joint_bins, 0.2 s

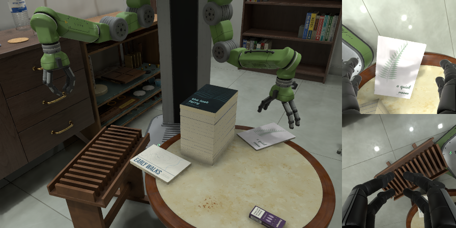R joints 28 -6 75 43 121 147 -45, 478 -409 725, 0 0 -100, -75 67 0, 15, tips 18 -16 146, 18 16 146, -18 15 147, -18 -15 147. L joints 47 -16 25 93 46 -129 -140, 297 431 545, -1 0 -100, 76 66 -1, 126, tips 19 82 142, 18 -82 142, -18 -82 142, -18 82 142. Torso joints 503. Base. Camera 1378 157 1150, -86 -15 -49, -15 99 -4

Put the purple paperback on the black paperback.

128 128 128 128 128 128 128 31 128 128 128 128 128 128 128 128 128 128 128 128 129 135 113 120 113 153 92 255 128 128 128 128 128 128 128 128 128 128 128 128 128 128 128 128
